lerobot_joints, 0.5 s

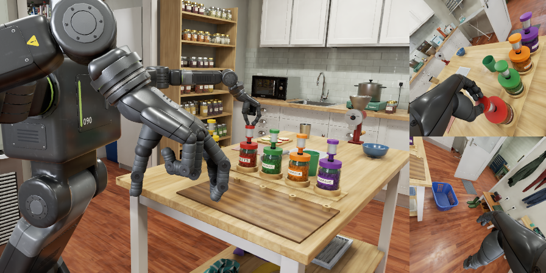R joints 68 82 -47 115 85 -76 18, 413 -365 316, 0 0 -100, 97 26 0, 91, tips 15 -6 124, 24 100 125, 6 100 125, -10 41 66, -21 39 60. L joints 79 93 -78 73 84 -54 11, 389 710 227, 2 0 -100, -87 -48 -1, 11, tips 15 -34 123, 24 -60 125, 6 -61 125, -10 -40 66, -22 -39 59. Torso joints 389. Base. Camera 551 -765 480, -24 95 -21, 97 25 3
{"right_j1.pos": 68.3, "right_j2.pos": 81.5, "right_j3.pos": -46.6, "right_j4.pos": 115.3, "right_j5.pos": 85.2, "right_j6.pos": -76.0, "right_j7.pos": 18.3, "right_grip.pos": 94, "right_thumb_x.pos": 14.8, "right_thumb_y.pos": -5.8, "right_thumb_z.pos": 124.3, "right_index_x.pos": 23.8, "right_index_y.pos": 99.7, "right_index_z.pos": 125.1, "right_middle_x.pos": 5.9, "right_middle_y.pos": 99.8, "right_middle_z.pos": 125.0, "right_ring_x.pos": -10.0, "right_ring_y.pos": 40.7, "right_ring_z.pos": 66.0, "right_little_x.pos": -21.2, "right_little_y.pos": 39.2, "right_little_z.pos": 59.9, "left_j1.pos": 78.8, "left_j2.pos": 93.1, "left_j3.pos": -77.9, "left_j4.pos": 72.9, "left_j5.pos": 84.0, "left_j6.pos": -53.8, "left_j7.pos": 11.0, "left_grip.pos": 12, "left_thumb_x.pos": 14.6, "left_thumb_y.pos": -34.4, "left_thumb_z.pos": 123.3, "left_index_x.pos": 23.6, "left_index_y.pos": -60.3, "left_index_z.pos": 124.9, "left_middle_x.pos": 6.2, "left_middle_y.pos": -60.8, "left_middle_z.pos": 124.8, "left_ring_x.pos": -9.6, "left_ring_y.pos": -40.2, "left_ring_z.pos": 66.0, "left_little_x.pos": -21.7, "left_little_y.pos": -39.4, "left_little_z.pos": 59.4, "t1.pos": 388.9, "forward.pos": 0.0, "left.pos": 0.0, "turn_left.pos": 0.0}

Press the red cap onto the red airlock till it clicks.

{"right_j1.pos": 68.5, "right_j2.pos": 81.2, "right_j3.pos": -46.5, "right_j4.pos": 115.1, "right_j5.pos": 85.1, "right_j6.pos": -76.3, "right_j7.pos": 18.3, "right_grip.pos": 95, "right_thumb_x.pos": 14.8, "right_thumb_y.pos": -6.1, "right_thumb_z.pos": 124.6, "right_index_x.pos": 23.8, "right_index_y.pos": 99.7, "right_index_z.pos": 125.1, "right_middle_x.pos": 6.3, "right_middle_y.pos": 100.3, "right_middle_z.pos": 125.0, "right_ring_x.pos": -10.1, "right_ring_y.pos": 40.7, "right_ring_z.pos": 65.7, "right_little_x.pos": -20.9, "right_little_y.pos": 39.2, "right_little_z.pos": 60.0, "left_j1.pos": 78.4, "left_j2.pos": 92.9, "left_j3.pos": -77.6, "left_j4.pos": 72.7, "left_j5.pos": 83.8, "left_j6.pos": -53.9, "left_j7.pos": 11.1, "left_grip.pos": 0, "left_thumb_x.pos": 16.5, "left_thumb_y.pos": -50.2, "left_thumb_z.pos": 118.4, "left_index_x.pos": 22.6, "left_index_y.pos": -52.8, "left_index_z.pos": 123.0, "left_middle_x.pos": 6.2, "left_middle_y.pos": -53.0, "left_middle_z.pos": 121.9, "left_ring_x.pos": -9.6, "left_ring_y.pos": -40.2, "left_ring_z.pos": 63.0, "left_little_x.pos": -20.5, "left_little_y.pos": -39.4, "left_little_z.pos": 56.1, "t1.pos": 388.4, "forward.pos": 0.1, "left.pos": -0.1, "turn_left.pos": 0.0}
